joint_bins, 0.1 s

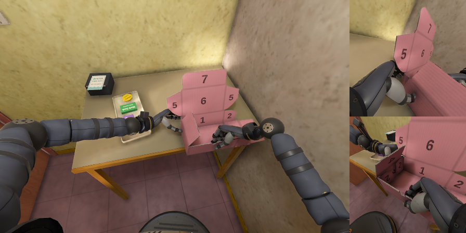R joints 11 33 -19 100 72 -71 2, 442 -145 840, -40 47 -79, 85 51 -13, 0, tips 13 38 124, 21 52 125, 5 50 123, -11 46 121, -27 49 109. L joints 58 36 -102 81 43 17 91, 535 -4 859, -17 -90 -41, -97 21 -7, 61, tips 12 -12 124, 21 -89 125, 4 -88 125, -13 -87 122, -27 -90 109. Torso joints 738. Base. Head 3 52. Camera 125 5 1442, 61 4 -79, 6 -100 0

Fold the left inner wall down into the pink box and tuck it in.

128 128 128 128 128 128 128 1 128 128 128 128 128 128 128 128 128 128 128 128 128 128 128 120 129 138 134 129 121 120 80 127 133 129 128 126 128 128 127 128 128 128 128 128 128 128 128 128 128 128 128 128
